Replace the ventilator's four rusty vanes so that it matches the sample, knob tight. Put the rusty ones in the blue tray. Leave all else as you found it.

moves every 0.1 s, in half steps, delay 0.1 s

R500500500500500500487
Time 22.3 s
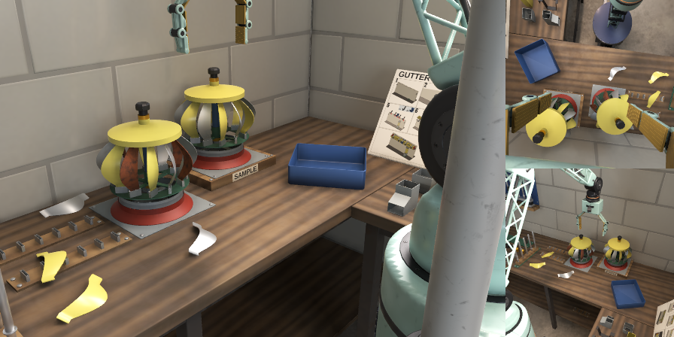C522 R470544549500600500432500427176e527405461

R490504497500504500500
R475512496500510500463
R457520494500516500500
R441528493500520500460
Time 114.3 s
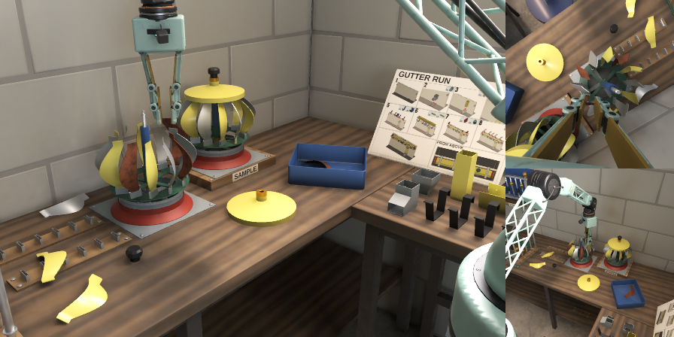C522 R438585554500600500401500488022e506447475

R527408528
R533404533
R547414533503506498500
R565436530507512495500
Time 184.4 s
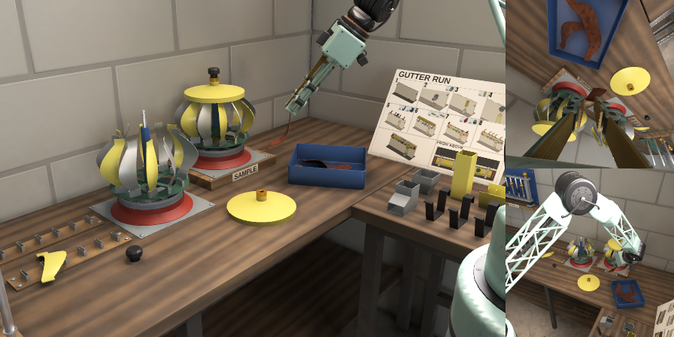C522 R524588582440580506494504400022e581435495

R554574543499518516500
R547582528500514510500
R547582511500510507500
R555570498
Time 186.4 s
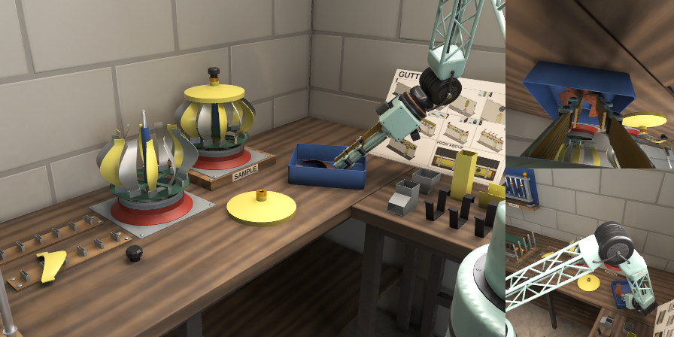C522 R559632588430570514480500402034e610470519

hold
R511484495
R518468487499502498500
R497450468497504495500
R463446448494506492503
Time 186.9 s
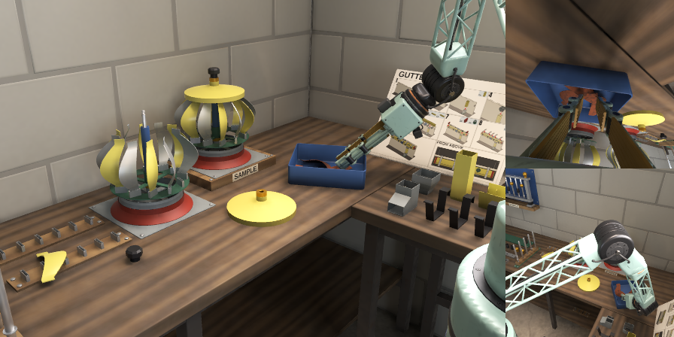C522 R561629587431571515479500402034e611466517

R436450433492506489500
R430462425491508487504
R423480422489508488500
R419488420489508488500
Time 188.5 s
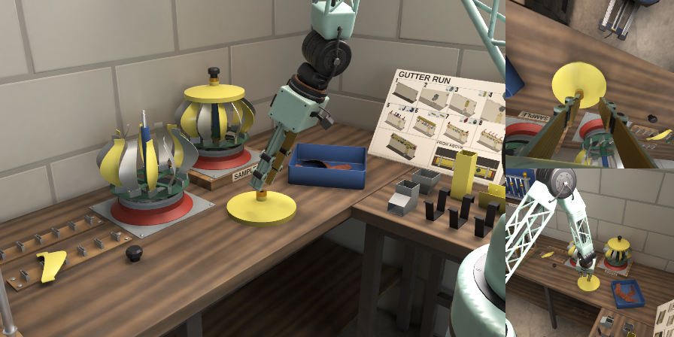C522 R498619527462592510451489414048e546430482

R415506442490508490500
R423504449491508491500
R430504456493508493500
R434504461493506493503
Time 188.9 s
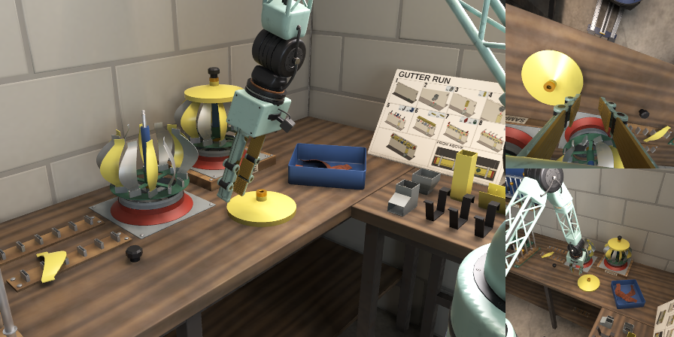C522 R480620515470595506445488418048e529430473

R438504463493506493500
R437504466493506493504
R434504466493508493500
R430504466493508493500
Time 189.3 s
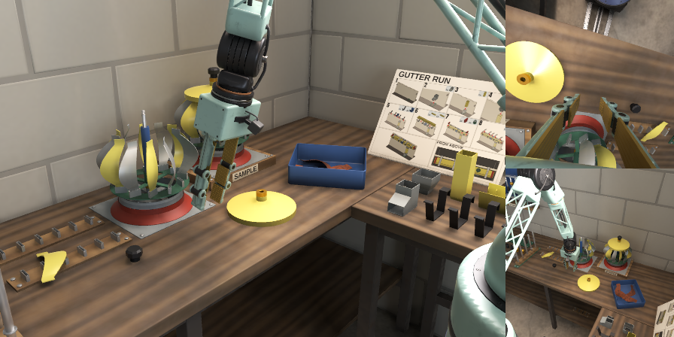C522 R466621507476597503440488421052e517432466

R422504462493508493500
R414504460491508491503
R405506459491510491500
R397506458490510490500
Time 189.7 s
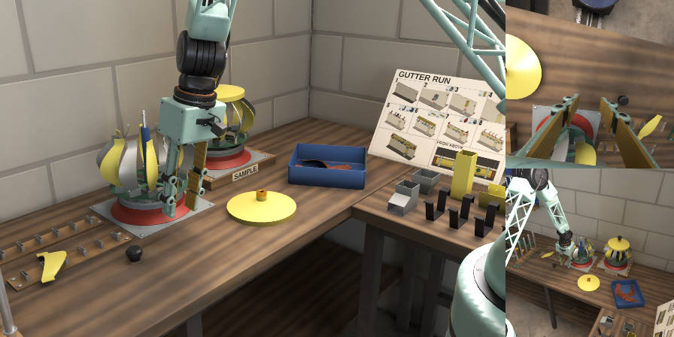C522 R450622500483599499435488425055e505435460

R394506457490510490500
R394508457490510490503
R394506460491510491500
R393506463491510491500
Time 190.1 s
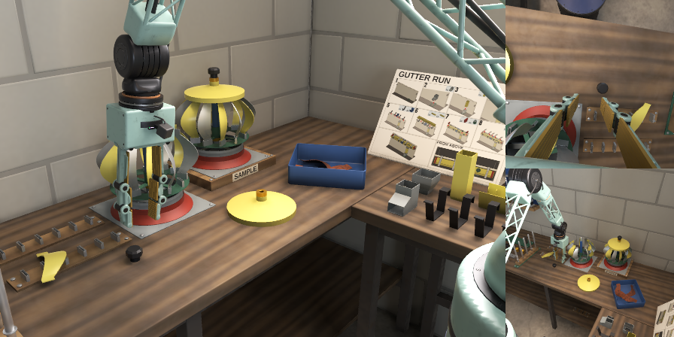C522 R429623491492599494428490431058e490444454

R393508463490510492500
R393508463490510492500
R393508463491510494500
R394508464491510494500
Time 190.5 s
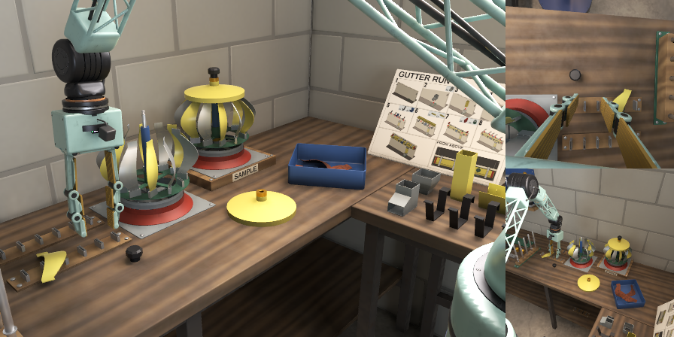C522 R406625483500599488423492437058e476456450

R413508470492508496500
R437506480493506497500
R469504490
R489502498
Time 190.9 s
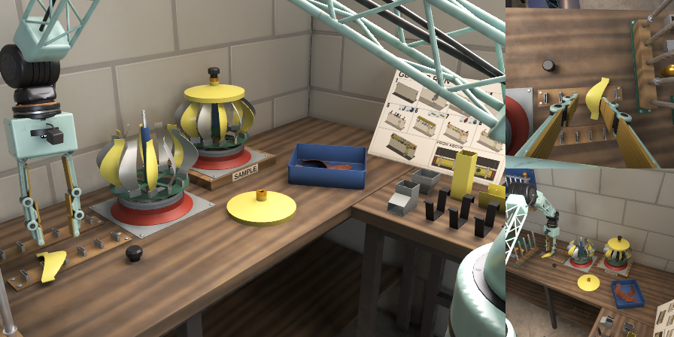C522 R388626477506598482419495442058e464470447

R500500500
R500500500500502503500
hold
hold
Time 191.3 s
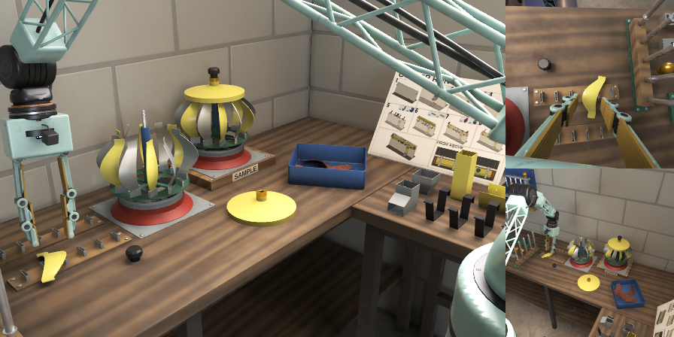C522 R387626477505598482418493442058e464470447

R500510500
R500524497
R501536494
R503538493
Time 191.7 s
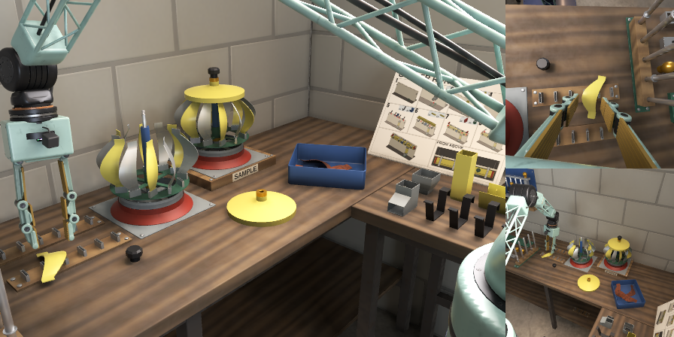C522 R387628477505598482418493443058e463472447

R504532495
R502522496
R500510497
hold
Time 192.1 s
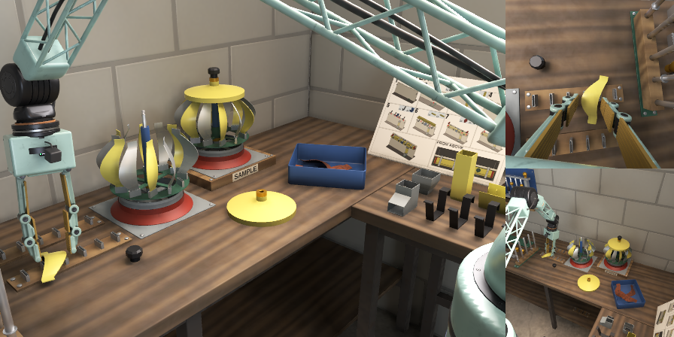C522 R387635476505598481418493443058e462475448

hold
R500500500500500500474
hold
hold
hold
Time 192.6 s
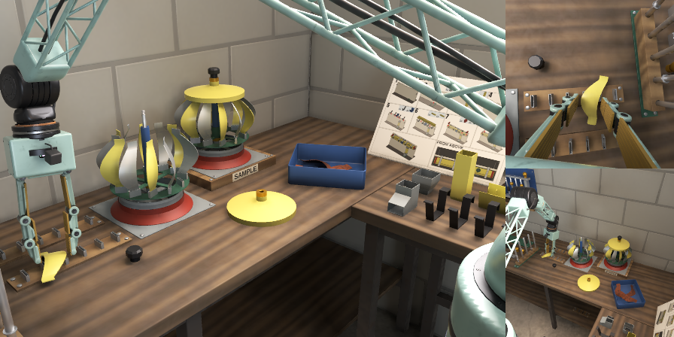C522 R387635475505598482418493443057e462475448

hold
R500500500
hold
hold
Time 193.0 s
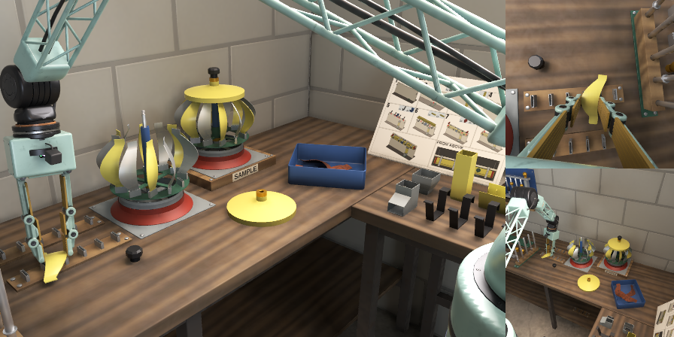C522 R387635475505598481418493443043e462475448

R500484500
R503468498500498500500
R520458491497490502500
R539460480495480503500
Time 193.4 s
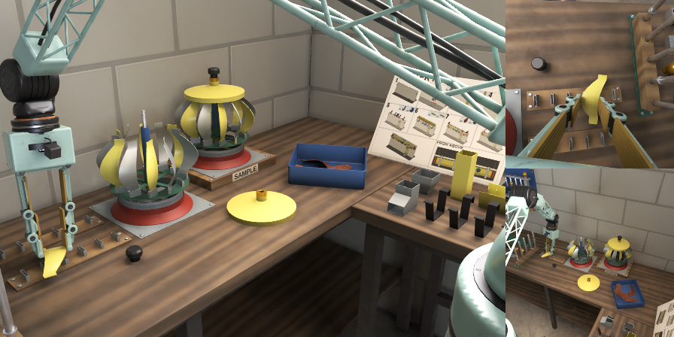C522 R388631475504598482419493442043e462473447

R558468471493472505500
R566474466492466506500
R571486462491464504500
R571494462490464502500
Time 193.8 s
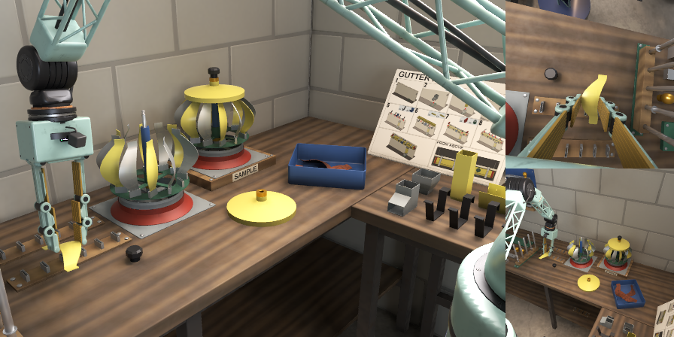C522 R400625469503598479434486426043e469461445

R571502462490464502500
R571508465491464504500
R572510464491464504500
R571512462491464504500
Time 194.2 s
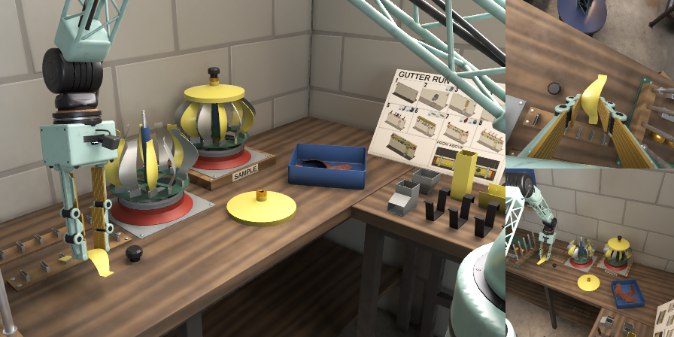C522 R415626461505597475456479413043e475453444

R571512462492464503500
R571512462492464503500
R571512462491466504500
R570514463491466504500
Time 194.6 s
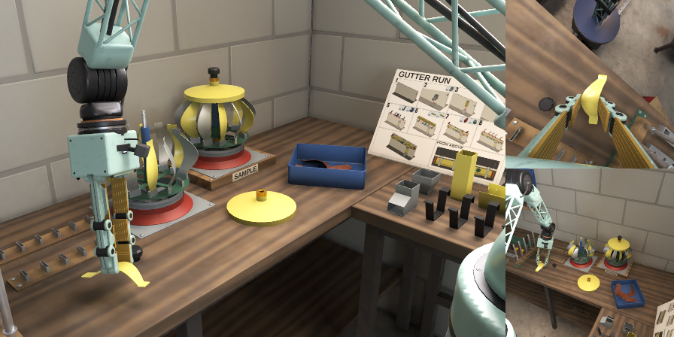C522 R429628453507596472480473406043e478449444

R565514467492466503500
R558516471492470503500
R547518477494476502500
R533522484496484501500
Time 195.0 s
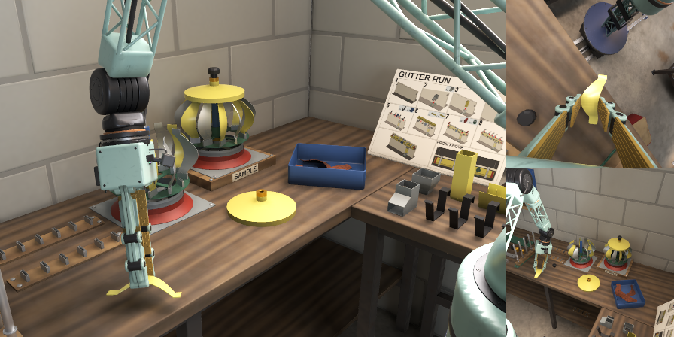C522 R442632446510594469503468405043e480447444

R518524490497490500500
R507522495
R502512499
hold
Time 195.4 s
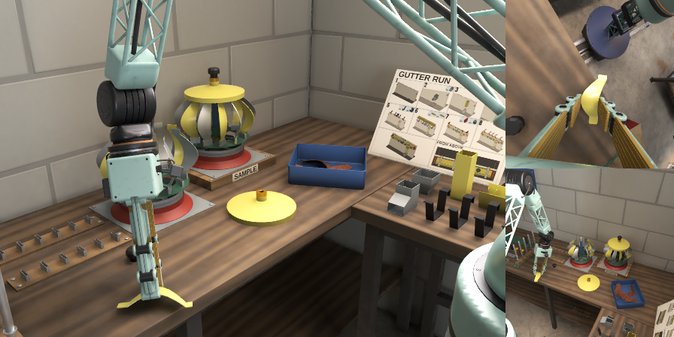C522 R446636444512594468509466406043e478449445

hold
R500500500
R500502500500500500514
hold
R500500500
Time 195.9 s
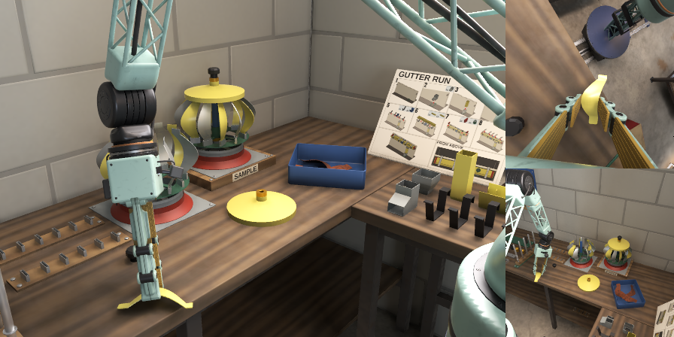C522 R446636444512594468509467406043e478450445

hold
hold
hold
hold
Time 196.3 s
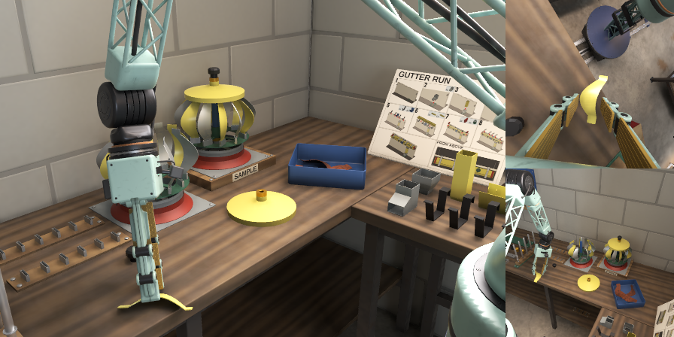C522 R446636444512594468509467406058e478450445

hold
R499484506
R497468510500502500500
R498464511497512495500
R502476506491522491497
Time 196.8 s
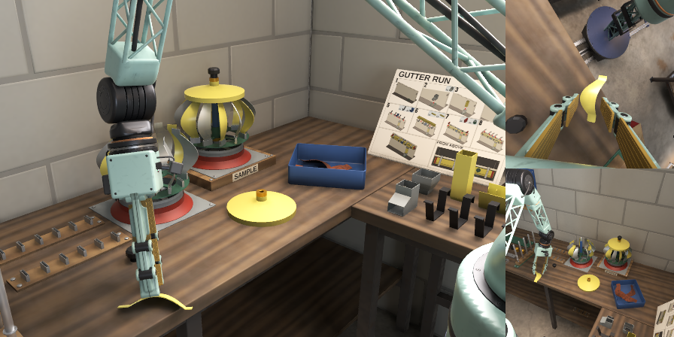C522 R446633445512594468508467406058e480448445

R506488501488528486500
R509494496487532485496
R509498496487534485500
R510498498485534486500
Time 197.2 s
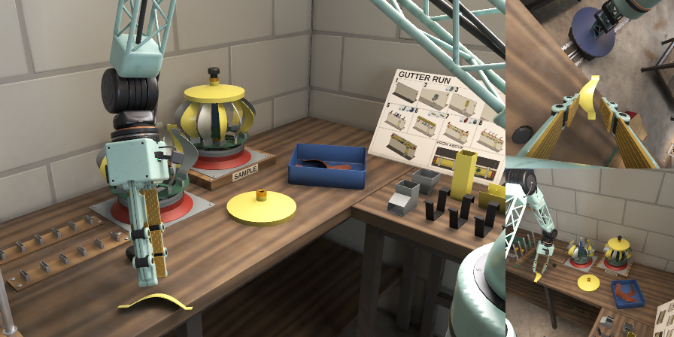C522 R447629445512591460488461409054e482448449

R509498496485536486500
R511498495485536486497
R511496495485534486500
R510496498486534488500
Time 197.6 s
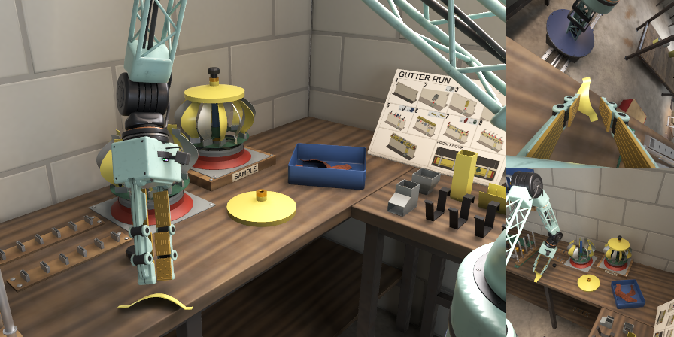C522 R449629445510585448461455419051e483452456

R509496496485534486500
R509496496485534486497
R509498496484532484500
R510498498483530483500
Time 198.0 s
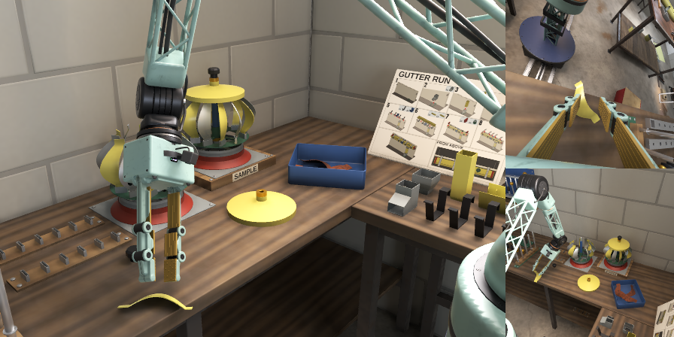C522 R451628444504579439438454436048e486455463

R510498498479528481500
R509498496476526480497
R509500496476524480500
R508498497475524478500
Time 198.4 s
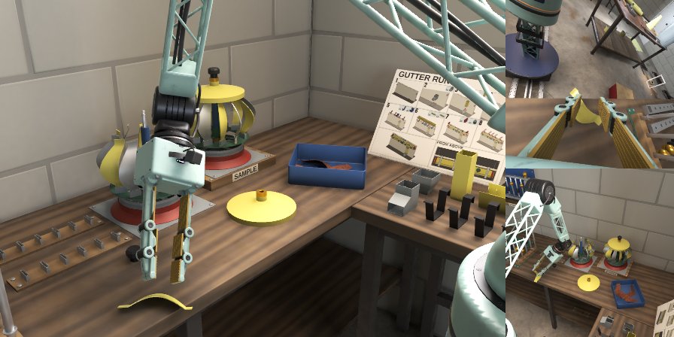C522 R453628443500570428421456457045e488461471

R509498496475524478500
R509500496475524478497
R509498496476524480500
R508498497476524480500
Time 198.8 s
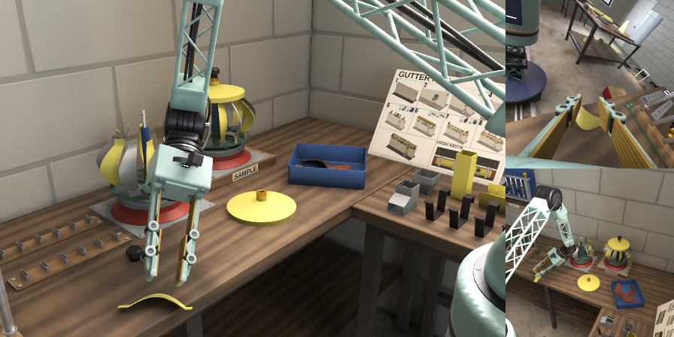C522 R454627442498559419410463476042e489470479

R510498498476524480500
R509498496475524478497
R509498496475526478500
R508498497476526480500
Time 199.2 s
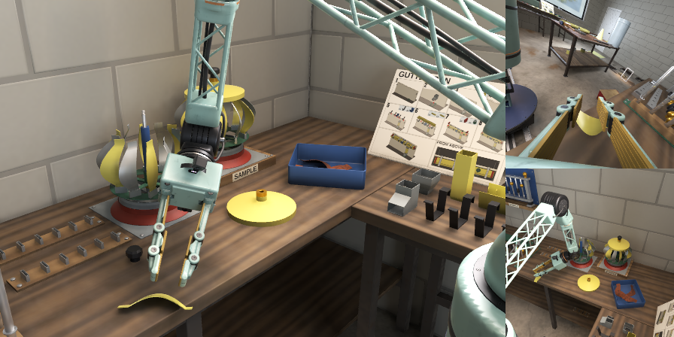C522 R456627441490544411403477500039e491478487

R508498497476524480500
R509498499476524480497
R508498497475524478500
R510498498475524478500
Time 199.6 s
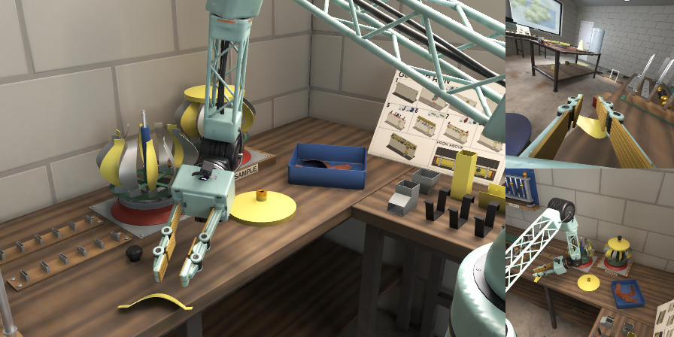C522 R458626441479531407402494520036e495486495

R509498496476524480500
R509498499478524479497
R508498497478524479500
R508498497476524480500
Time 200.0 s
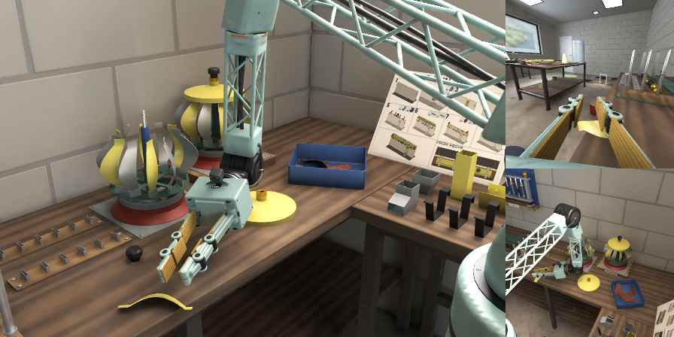C522 R460626440466519408408514536033e500493502

R510500498476524480500
R509500499478524479497
R508498497478524479500
R508498497478524479500
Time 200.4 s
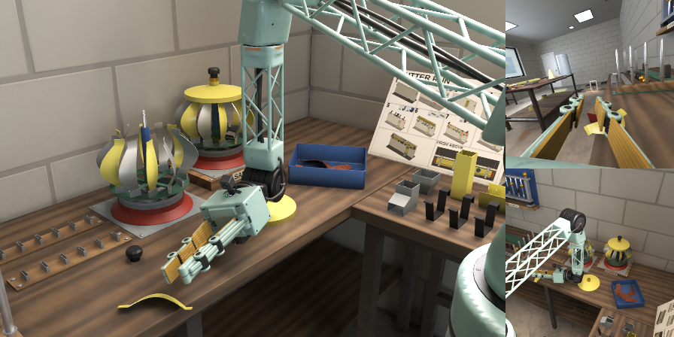C522 R462626439453511413419534548030e505499508

R509498499478524479500
R510498498478524479500
R510498498475524478500
R508500497475524478496
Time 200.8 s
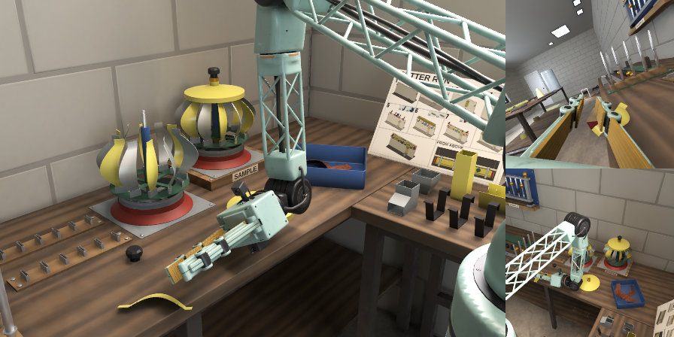C522 R464625439439505421435554554030e511503513

R509500499475522481500
R508502497473518482500
R509504499471516483500
R509506499470516485500
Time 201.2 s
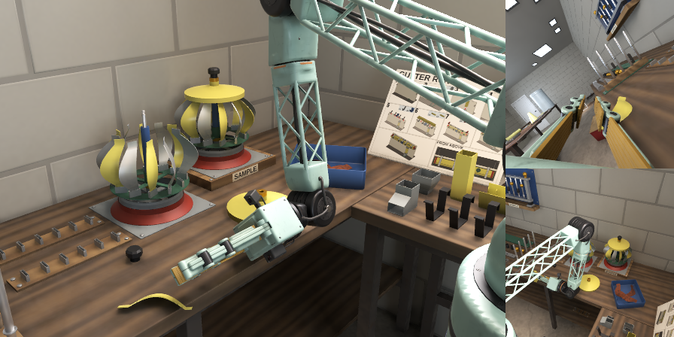C522 R465625438427501432453572551026e516508517

R510508498468516486500
R508508497465516485500
R509506496467516484497
R509506499468516486500
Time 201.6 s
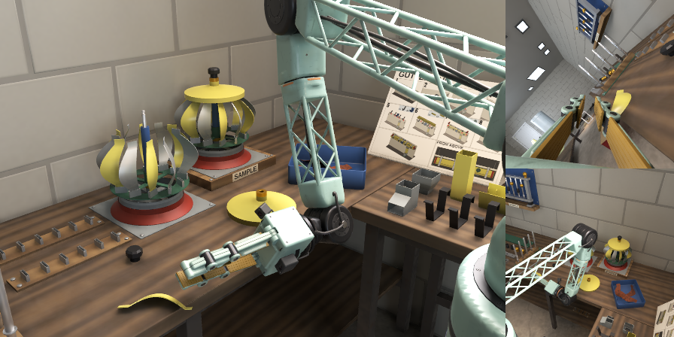C522 R467626438419495441467587537026e519519521

R509506499468516486500
R508508497466516487497
R509508496468516486500
R510508498468516486500
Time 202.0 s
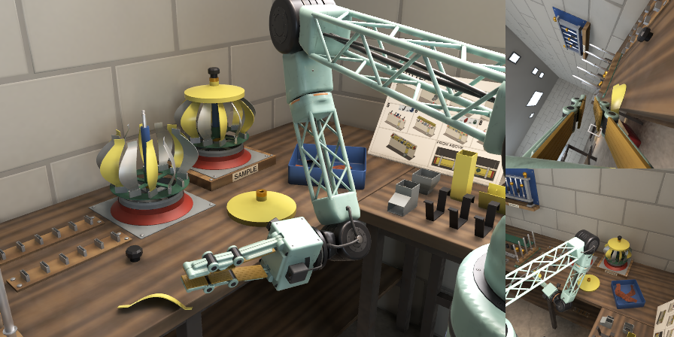C522 R469628437412491453481596518022e521529524

R510508498468516486500
R509508499467516484500
R509508499468516486500
R508508497468516486497
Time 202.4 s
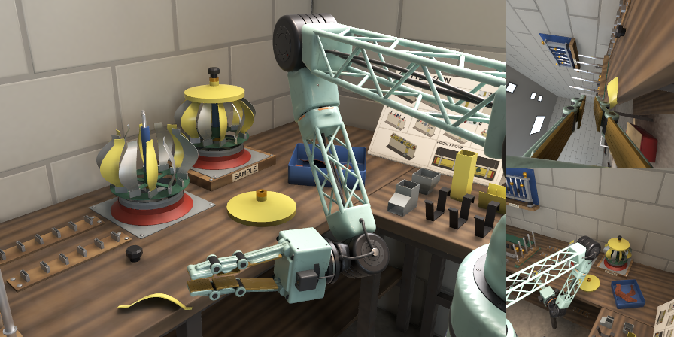C522 R471630437406492466493600497022e523538525

R509510496466516487500
R509512496466516487500
R510524498468516486500
R508536497468516486500
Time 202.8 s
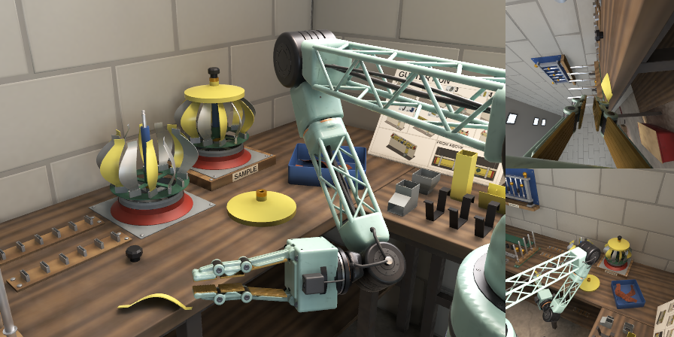C522 R473632436402495479501596473018e523547526

R503546498472514488500
R498550497476512490500
R489540498484508494500
R480526497490506497500
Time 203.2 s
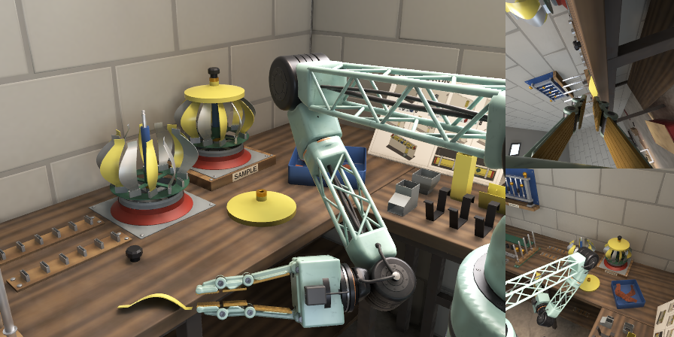C522 R474640436401501490506588454019e520560524

R473512497
R473504497
hold
R494498499
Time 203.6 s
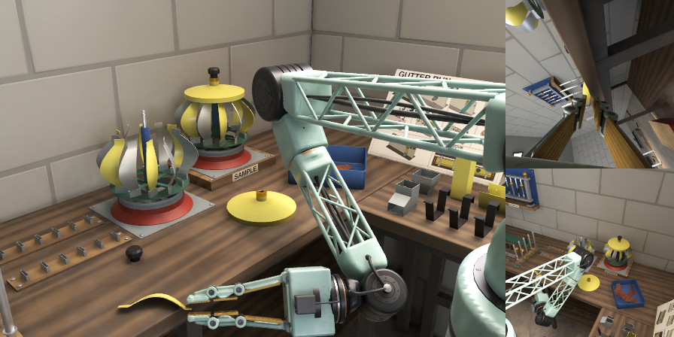C522 R469644435400501492506586450019e511563519

hold
hold
R500500500500500500481
hold
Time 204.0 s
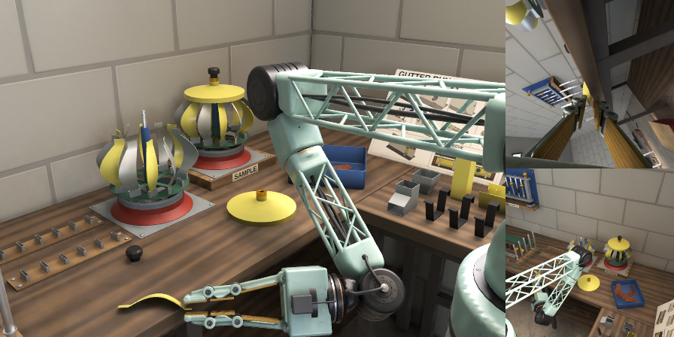C522 R468644435400502492506586450018e509562518

hold
hold
hold
hold
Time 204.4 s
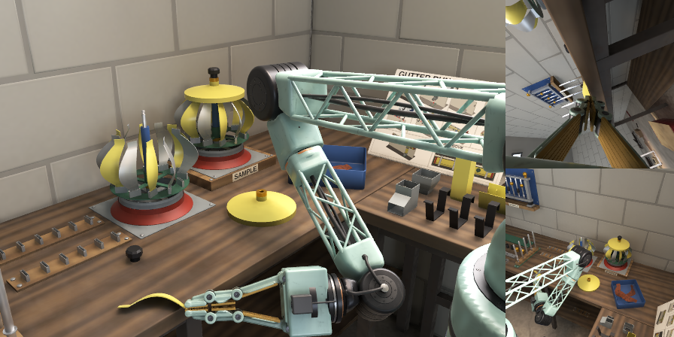C522 R468644435400502492506586450001e509562518

hold
hold
R500482503
R499462508504498502500
R496450525513494505500
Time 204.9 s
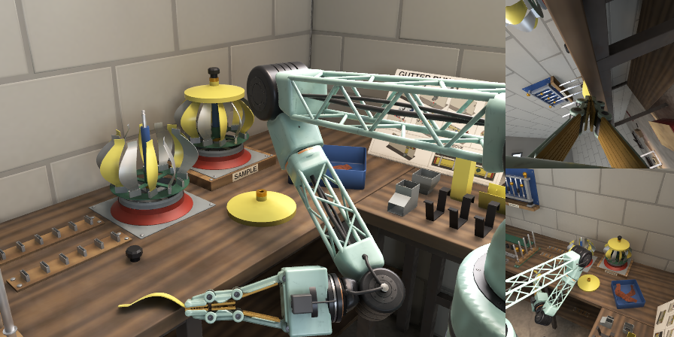C522 R468643435400502492505586450000e509561518

R493448542522488514500
R489450554528484519500
R488452560531484520500
R488454560531486517500
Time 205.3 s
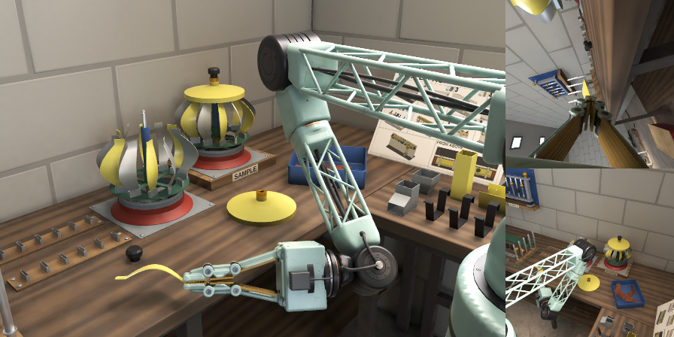C522 R467632443401495485501593463000e516545522

R486454561531488517500
R488454560531488517500
R487454558531490517500
R489458554533490516500
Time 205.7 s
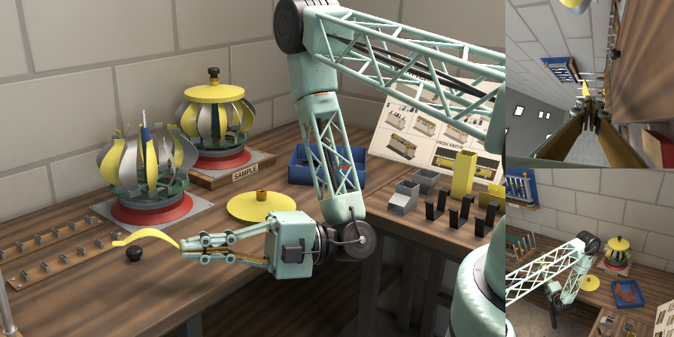C522 R464622455405488472492598484000e524526525

R488462550533488516500
R490468549532488514500
R491472546534488513500
R492472545534488513500
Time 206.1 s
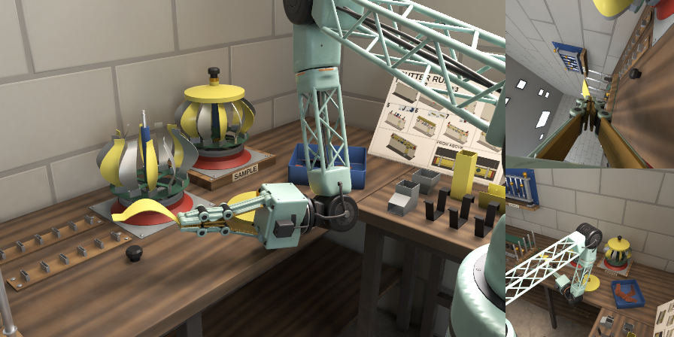C522 R462614466410486459481598507000e528511524

R494472543532486511500
R492474540532486511500
R490474539532486511500
R492476537532486511500
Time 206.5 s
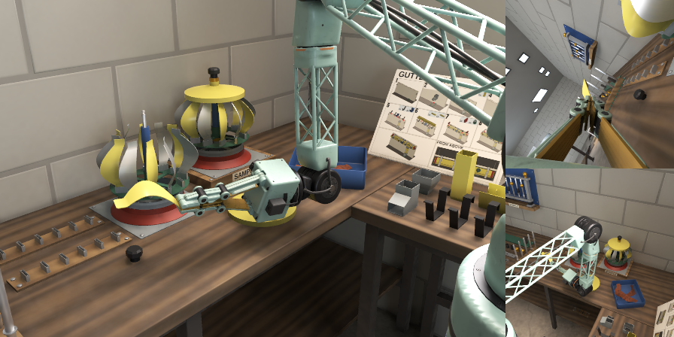C522 R460609475417490446471592528000e531499521

R495476538534486510500
R495476538534486510500
R492474537534484510500
R492476537534484510500
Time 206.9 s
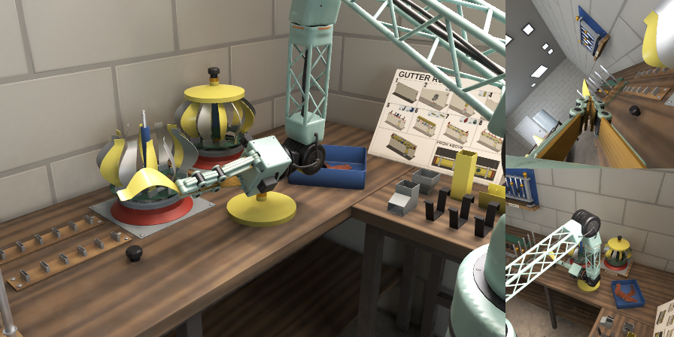C522 R459604483424498435460580545000e532489518

R494478536531484510500
R495478535531484510500
R495480535533484509500
R496480532533482509500
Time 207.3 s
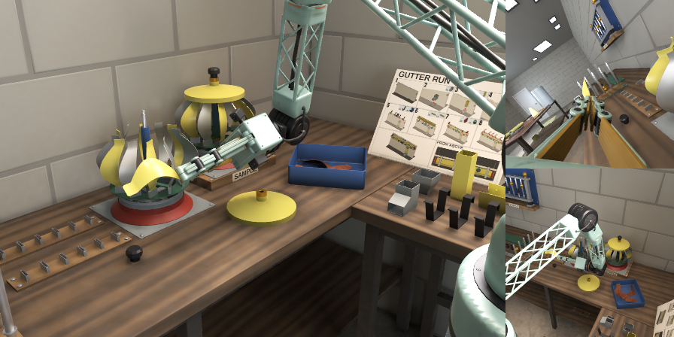C522 R458599491433510426448564556000e531480514

R496480532533482509500
R495480531533482509500
R497480531533482509500
R497480531533482509500
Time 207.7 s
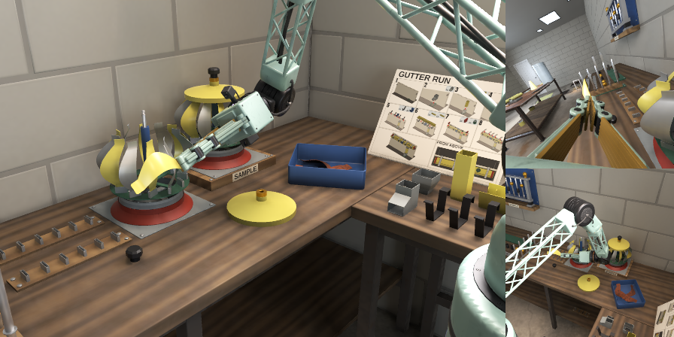C522 R457595498443524422436547561000e530472509

R497482531533480509500
R497482531533480509500
R497484531532480507500
R498484528532480507500
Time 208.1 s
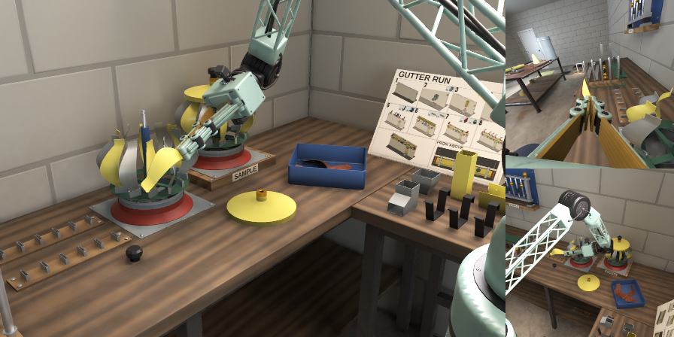C522 R457591505452540422425528560000e529465504

R498484526532478507500
R500484527532478507500
R500484527532476507500
R501484526532476504500
